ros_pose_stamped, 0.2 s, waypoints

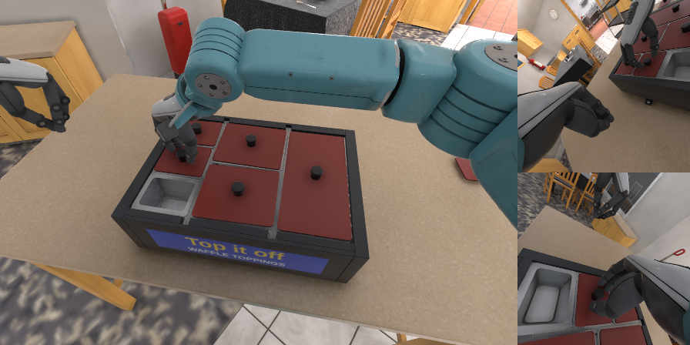R 508 146 131, -4 5 -100, 65 76 2, 32, tips 15 22 124, 21 70 125, 4 69 125. L 516 350 186, 0 0 -100, -82 57 0, 0, tips 10 -45 122, 22 -48 125, 4 -53 127. Base. Head 0 50. Camera 181 0 459, 64 0 -77, 0 -100 0
right_pose: {position: {x: 0.5079, y: 0.1458, z: 0.1315}, orientation: {x: -0.345, y: -0.938, z: -0.018, w: 0.026}}
right_gripper: {position: 0.0322}
right_thumb: {thumb_x: 0.0146, thumb_y: 0.0222, thumb_z: 0.1241}
right_index: {index_x: 0.0209, index_y: 0.0697, index_z: 0.1251}
right_middle: {middle_x: 0.0035, middle_y: 0.0691, middle_z: 0.1250}
left_pose: {position: {x: 0.5161, y: 0.3505, z: 0.1860}, orientation: {x: 0.462, y: -0.887, z: 0.000, w: 0.000}}
left_gripper: {position: 0.0000}
left_thumb: {thumb_x: 0.0102, thumb_y: -0.0445, thumb_z: 0.1216}
left_index: {index_x: 0.0216, index_y: -0.0476, index_z: 0.1247}
left_middle: {middle_x: 0.0042, middle_y: -0.0535, middle_z: 0.1267}
base: {forward: 0.0000, left: 0.0000, turn_left: 0.000}
head: {pan: 0.002, tilt: 0.874}

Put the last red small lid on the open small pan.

right_pose: {position: {x: 0.5090, y: 0.1384, z: 0.1633}, orientation: {x: -0.345, y: -0.938, z: -0.017, w: 0.027}}
right_gripper: {position: 0.0337}
right_thumb: {thumb_x: 0.0147, thumb_y: 0.0219, thumb_z: 0.1241}
right_index: {index_x: 0.0207, index_y: 0.0713, index_z: 0.1250}
right_middle: {middle_x: 0.0036, middle_y: 0.0708, middle_z: 0.1250}
left_pose: {position: {x: 0.5157, y: 0.3499, z: 0.1857}, orientation: {x: 0.461, y: -0.888, z: -0.001, w: 0.000}}
left_thumb: {thumb_x: 0.0110, thumb_y: -0.0445, thumb_z: 0.1218}
left_index: {index_x: 0.0224, index_y: -0.0468, index_z: 0.1249}
left_middle: {middle_x: 0.0041, middle_y: -0.0509, middle_z: 0.1256}
base: {forward: 0.0002, left: 0.0007, turn_left: 0.000}
head: {pan: 0.004, tilt: 0.873}
